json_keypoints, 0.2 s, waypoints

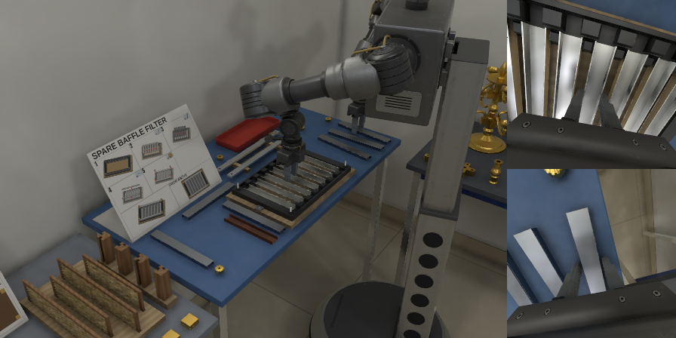R 243 -423 865, 0 0 -100, -38 -93 0, 39. L 384 38 885, 0 0 -100, -29 -96 0, 29. Base. Camera -80 1573 1949, 31 -78 -54, -93 -36 -1
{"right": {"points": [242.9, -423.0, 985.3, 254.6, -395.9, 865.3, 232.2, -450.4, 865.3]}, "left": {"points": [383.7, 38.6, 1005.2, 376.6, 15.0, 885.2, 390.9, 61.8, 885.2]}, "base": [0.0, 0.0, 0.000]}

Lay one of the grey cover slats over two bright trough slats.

{"right": {"points": [243.0, -423.3, 986.2, 247.2, -414.1, 866.2, 239.7, -432.6, 866.2]}, "left": {"points": [384.0, 38.6, 1005.0, 380.9, 29.0, 885.1, 386.7, 48.2, 885.0]}, "base": [-0.1, 0.0, 0.000]}
